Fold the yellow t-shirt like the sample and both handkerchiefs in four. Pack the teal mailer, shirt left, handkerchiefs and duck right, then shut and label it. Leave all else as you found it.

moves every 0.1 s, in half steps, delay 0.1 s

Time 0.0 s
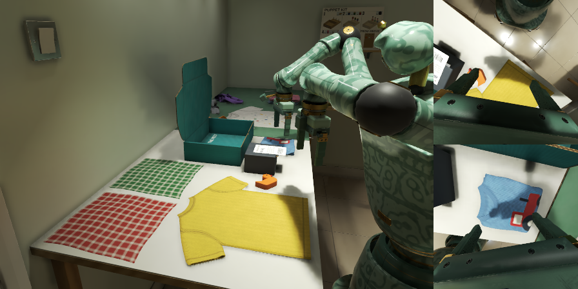C521 R567603547499600500484499599110e629510559 L566589447499600500516500401110e574534375

hold
R502494499 L502494499
R503484500e504488502 L503484500e511476502
R503470500e505474506 L503470500e520454503
R503458500500500503500e506464508 L506456501500500503500e525444504
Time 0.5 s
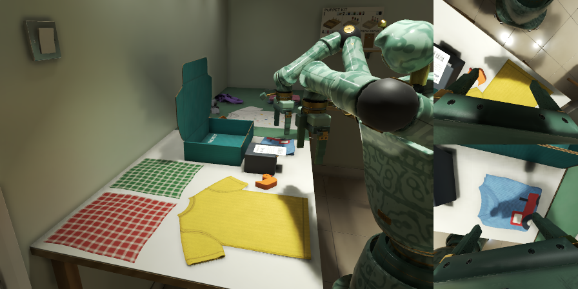C521 R567600547499600500484500599110e630508559 L567585447499600500516500401110e576530375

R503448500e508460507 L506446501e525440504
R503446500e508458507 L502446499e525442504
R501448502e505458506 L500450500e524444505
R500454500e500460507 L500454500e521448504
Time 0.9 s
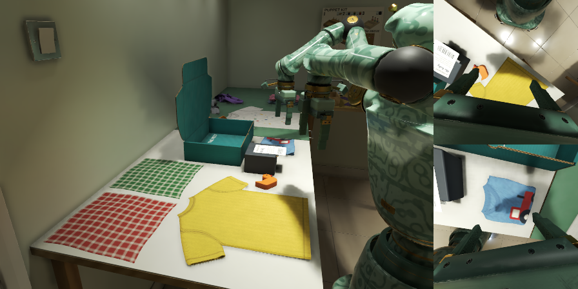C521 R568589547498600500484499599110e632499560 L567574447498600500516500401110e581517376

R502458499e499462508 L500456500e521452504
R502458499e499462508 L500458500e518452504
R500454500e500460507 L503456500e519452506
R501456502e500462507 L503456500e518452504
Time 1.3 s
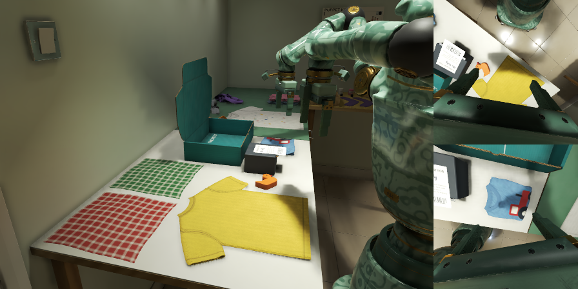C521 R568579547498600500484500599110e632491562 L567565447498600500516500401110e586507377

R500456500e500464507 L500456500e518454504
R500458500e500464507 L499458498e516456505
R500458500502500499500e498464507 L500460500e516456505
R500460500e498464507 L500462500e515456506
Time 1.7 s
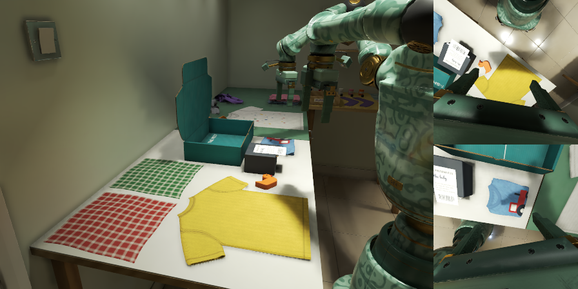C521 R568570547499600500484499599110e632483563 L567556447498600500516500401110e589497378

R500466500e496468508 L500466500502500499500e514460505
R500476500e494472509 L499476498e510468503
R499488498
L498498501500500500500
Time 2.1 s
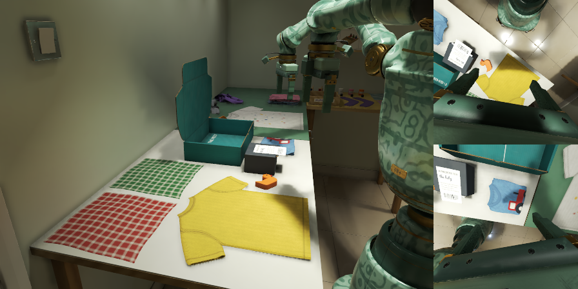C521 R568565547499600501484499599110e630477565 L567551447499600501516501401110e591491379

L500500500
R500496500500500500500
hold
hold
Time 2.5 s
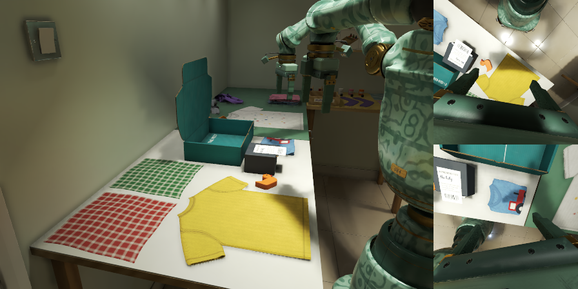C521 R567565547499600501484499599110e630477565 L567551447499600500516500401110e591491379

L500498500 B501501499
B504503498
B508505497
B512507495
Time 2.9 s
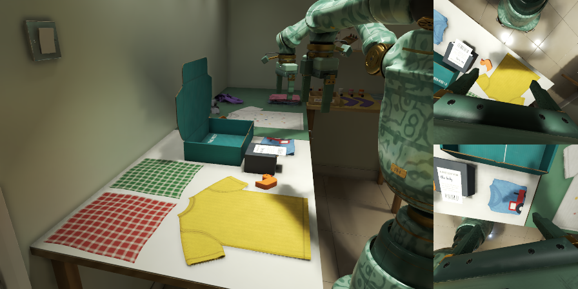C521 R566565546499600500485499599110e629477564 L565551446499600500515500401110e589491378

B515510493
B518512491
B521514490
B524515489
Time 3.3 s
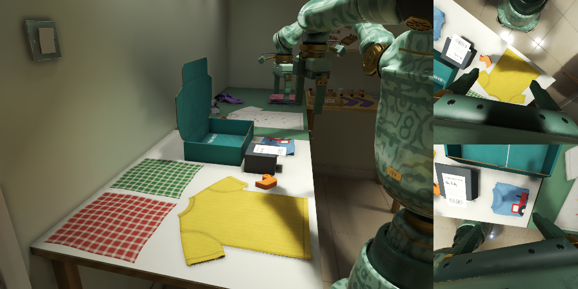C521 R562565543499600500487499599110e626477559 L559551443499600500513500401110e581491374

B526516488
B527518488
B528519487
R502498499 B529519487
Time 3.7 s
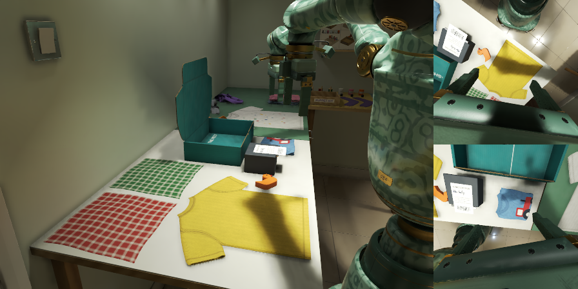C521 R555565537499600501491499600110e620477551 L547551437499600500509501400110e568491368

B529518487
B529518487
B528518487
B527517488
